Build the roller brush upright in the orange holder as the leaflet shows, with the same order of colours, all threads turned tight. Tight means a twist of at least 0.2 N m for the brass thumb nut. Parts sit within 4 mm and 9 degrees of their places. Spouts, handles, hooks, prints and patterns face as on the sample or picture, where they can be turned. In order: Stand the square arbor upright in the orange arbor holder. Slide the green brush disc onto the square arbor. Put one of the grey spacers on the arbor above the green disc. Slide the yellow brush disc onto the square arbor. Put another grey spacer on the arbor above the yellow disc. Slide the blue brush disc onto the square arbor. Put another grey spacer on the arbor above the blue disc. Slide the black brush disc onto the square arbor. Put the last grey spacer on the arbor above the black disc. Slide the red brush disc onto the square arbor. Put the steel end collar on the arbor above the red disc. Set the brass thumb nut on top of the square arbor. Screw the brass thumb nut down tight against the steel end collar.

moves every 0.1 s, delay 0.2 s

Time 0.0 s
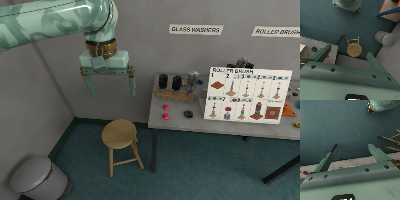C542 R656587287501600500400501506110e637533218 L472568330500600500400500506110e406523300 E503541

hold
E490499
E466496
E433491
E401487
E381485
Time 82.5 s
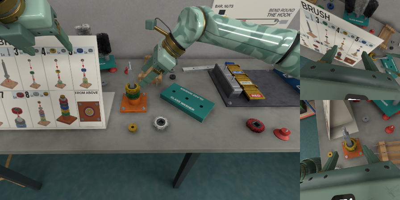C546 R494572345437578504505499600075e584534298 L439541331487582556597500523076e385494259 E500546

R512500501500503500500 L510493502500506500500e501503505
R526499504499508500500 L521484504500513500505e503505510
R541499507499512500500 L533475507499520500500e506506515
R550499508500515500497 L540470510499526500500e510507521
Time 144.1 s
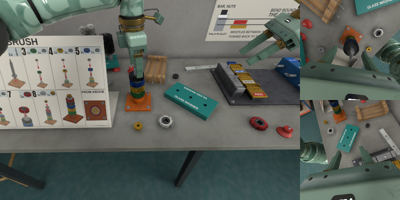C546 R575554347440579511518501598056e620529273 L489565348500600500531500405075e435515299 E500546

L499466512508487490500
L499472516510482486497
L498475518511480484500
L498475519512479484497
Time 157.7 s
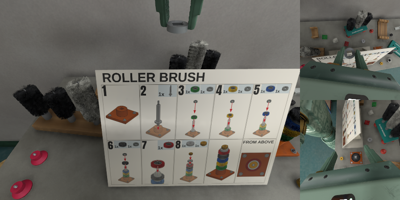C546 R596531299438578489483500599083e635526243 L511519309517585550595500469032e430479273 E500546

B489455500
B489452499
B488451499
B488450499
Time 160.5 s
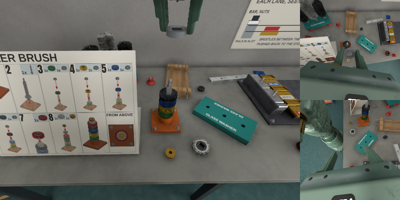C546 R597534299438578490483500599083e634527244 L511523310517585550595500469032e430479274 E500546

R518546512 L498549503500499500500
R518547512 L498547503
R519547512 L499537501
R518546512 L499524500
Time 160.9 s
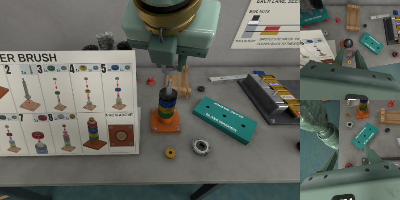C546 R604552304438578489483500599083e635531242 L511542311516585551595500470032e429486280 E500546

R518545512 L499512500
R517543511 L499505500
R513533508501499499500
R508521505
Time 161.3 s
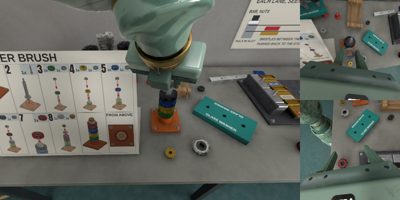C546 R612572309438577489483501599083e635535244 L510552311516585551595500469032e430491285 E500546

R504510503
R502504501500501500500
hold
hold
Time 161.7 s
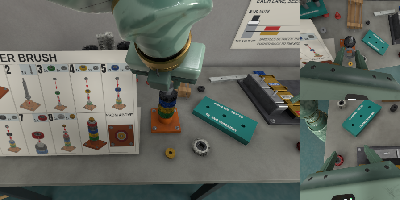C546 R615581311438578489482500598083e634537247 L510552311516585551595500469032e430491285 E500546

hold
L503500510
L507501522
L509503529500499500500
L509505528
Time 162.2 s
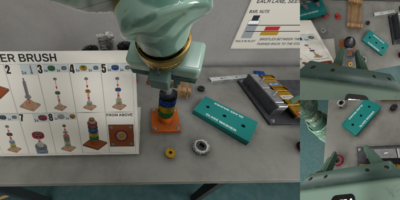C546 R615581311438578489483500598083e634537247 L511552313516585551595500469032e430491285 E500546

L506509518
L502514506
L500516500
L500516499
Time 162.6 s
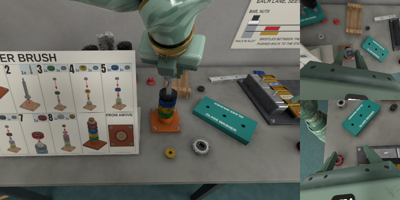C546 R615581311438578489483500598083e634537247 L514556324516585550596500470032e434496289 E500546

L500515500
L499514500
L499513499
L500511499
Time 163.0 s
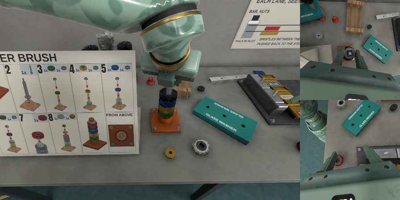C546 R615581311438578489483500598083e634537247 L514562324516585551595500470032e435498291 E500546

L500510499500500501500
L500508500
L500504500
hold
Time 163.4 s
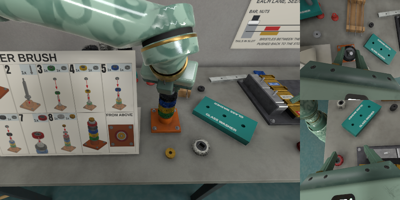C546 R615581311438578489483500598083e634537247 L514567324516585551595500470032e436501292 E500546

hold
L500500500500500500500
hold
hold
hold
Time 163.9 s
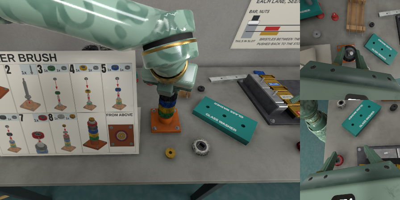C546 R615581311438578489483500598083e634537247 L514568324516585551595500470032e436501292 E500546

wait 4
R500500498 L500500500500500500523
R503503490
R508506479 L500498499
R512510468 L498492494
R514514462 L497486489
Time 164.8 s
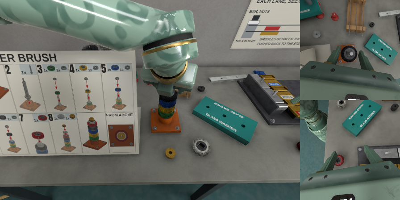C546 R616581310438578489483500598083e635537245 L514568324516585551595500470055e436501292 E500546

R511514469 L496480486499500500500
R507512480500499500500 L495476485
R503507490 L496479487
R501502496 L497485491
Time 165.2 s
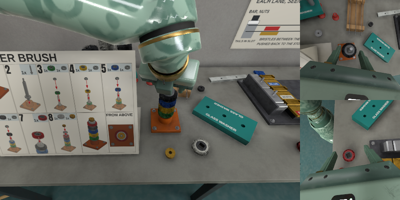C546 R621587296438578489483500599083e637540232 L513563321516585551595500470055e434498291 E500546

L498491495
hold
L500499499
hold
